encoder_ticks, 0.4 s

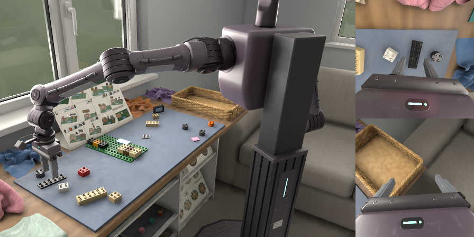R joints -22 4 10 135 -1 -72 11, 450 -314 157, 65 -18 -74, -26 -96 1, 110. L joints 58 90 -96 48 -60 24 -9, 226 759 58, 0 1 -100, 90 44 0, 49. Torso joints 729. Base. Camera -782 768 683, 81 -42 -41, -45 -89 3
1802,2092,2164,3583,2033,1225,2176,110,2712,3077,959,2600,1364,2316,1941,49,729,0,0,2048

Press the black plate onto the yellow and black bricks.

1802,2091,2164,3583,2032,1225,2176,110,2705,3071,957,2592,1370,2322,1876,49,729,0,0,2048
